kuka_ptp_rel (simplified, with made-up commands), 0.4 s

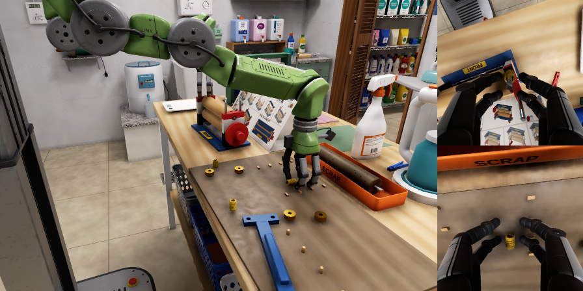R joints 11 33 34 7 26 -88 112, 619 -300 23, 0 0 -100, -12 -99 0, 32, tips 19 -24 147, 18 24 147, -18 24 147, -18 -24 147. L joints 7 -3 76 28 133 129 17, 543 257 155, -3 1 -100, 34 94 0, 27, tips 18 22 147, 18 -21 146, -18 -21 146, -18 21 147. Torso joints 839. Base. Camera 147 -877 443, 34 85 -40, 93 -38 -1

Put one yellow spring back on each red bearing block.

R: PTP_REL {A1 0.00, A2 0.07, A3 -0.08, A4 -0.01, A5 -0.01, A6 0.02, A7 -0.01}
R: GRIP(19.4)
R: SET_thumb({thumb_x 0.0, thumb_y 7.4, thumb_z 0.0})
R: SET_index({index_x 0.0, index_y -7.0, index_z 0.0})
R: SET_middle({middle_x 0.0, middle_y -8.6, middle_z 0.0})
R: SET_ring({ring_x 0.0, ring_y 6.9, ring_z 0.0})
L: PTP_REL {A1 -0.01, A2 0.05, A3 -0.04, A4 -0.02, A5 0.00, A6 -0.01, A7 0.01}
